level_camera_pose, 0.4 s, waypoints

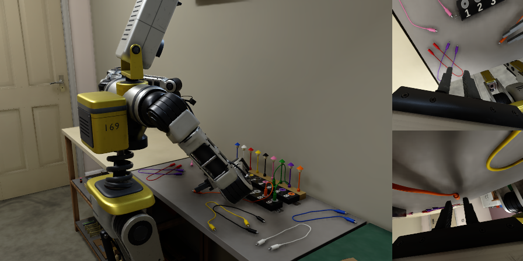R 11 615 1339, -72 57 39, -48 0 -88, 25. L -99 428 1531, 0 100 0, -2 0 -100, 25. Base. Camera 643, 0 27 96, 100 1 0
R503654585428557539452500412025 L475607633500600500498500400025 B500500500

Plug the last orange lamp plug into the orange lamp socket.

R501657585428557539452500412025
